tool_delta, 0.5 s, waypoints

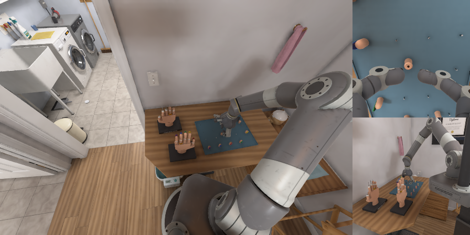R 335 807 478, -1 100 2, -7 -3 100, 19, tips 0 -22 158, 30 123 158, 0 20 161, -30 123 159. Base. Head 20 54. Camera 879, 0 81 59, 100 0 0

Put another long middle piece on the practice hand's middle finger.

R489497532500499499501t500500500i500503498m500501500r500502498 B500500500
